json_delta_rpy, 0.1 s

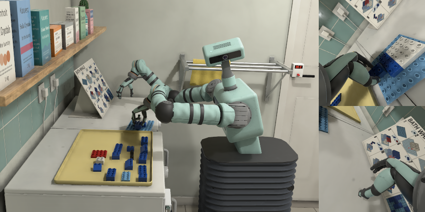R 640 -414 926, -1 0 -100, 86 51 -1, 64, tips 13 1 104, 18 78 105, 3 78 105. L 547 -47 886, 0 0 -100, -99 13 0, 15, tips 13 -21 104, 13 -59 105, 6 -38 53. Base. Camera 497 1696 1527, -3 -95 -30, -100 2 4

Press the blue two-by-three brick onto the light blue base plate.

{"left": {"position": {"x": 0.1, "y": -1.1, "z": -1.2}, "rotation": {"roll": 0.0, "pitch": 0.0, "yaw": 0.5}, "grip": 0.00}}
